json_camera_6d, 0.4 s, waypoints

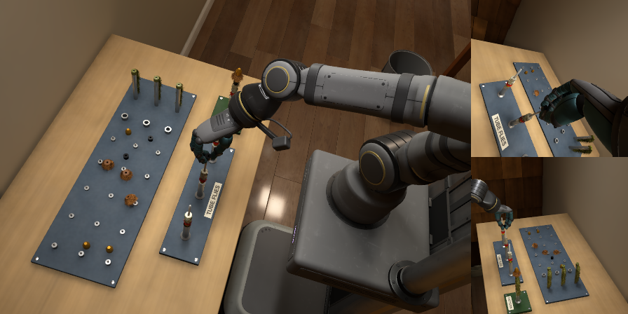R -51 -3 745, -16 53 83, -97 7 -23, 2, tips 12 30 104, 20 48 105, 5 43 105. Base. Camera 802, 16 -52 -84
{"arm": {"position": [-0.051, -0.003, 0.745], "rotation": [0.181, 0.848, -0.498, -0.970, 0.069, -0.235], "gripper": 0.002, "thumb": [0.012, 0.030, 0.104], "index": [0.020, 0.048, 0.105], "middle": [0.005, 0.043, 0.105]}, "base": [0.000, 0.000, 0.000]}

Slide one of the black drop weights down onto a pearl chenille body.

{"arm": {"position": [-0.050, -0.008, 0.738], "rotation": [0.182, 0.847, -0.499, -0.970, 0.070, -0.234], "gripper": 0.000, "thumb": [0.013, 0.036, 0.103], "index": [0.019, 0.044, 0.104], "middle": [0.005, 0.042, 0.105]}, "base": [0.000, 0.000, -0.001]}
